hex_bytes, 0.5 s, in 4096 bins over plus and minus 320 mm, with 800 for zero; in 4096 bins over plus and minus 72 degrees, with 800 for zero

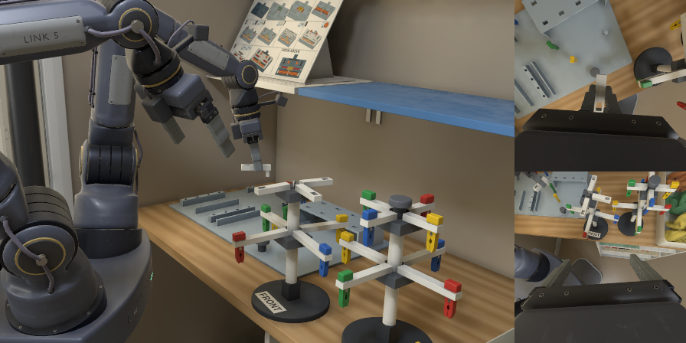R -86 192 840, 38 83 40, 72 0 -69, 110. L 7 353 1290, 20 98 1, 8 0 -100, 17. Base. Camera 597, 0 28 96, 100 -2 0

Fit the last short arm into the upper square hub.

8008008008008008000008BCA2C7326F67FECE2EC3800800800
